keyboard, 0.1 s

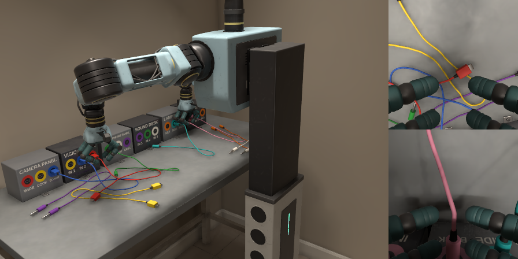R -59 587 1734, -2 100 1, -61 0 -79, 22, tips 19 -20 109, 19 18 109, -19 19 109, -19 -19 109. L -324 500 1124, 0 100 0, -82 0 -57, 25, tips 19 21 109, 19 -20 109, -19 -20 109, -19 20 109. Base. Camera 641, -1 33 94, 100 4 0

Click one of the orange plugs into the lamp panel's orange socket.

R> d2 r4 s1 z4 index 0 -2 0 middle 0 -1 -1 ring 0 1 -1
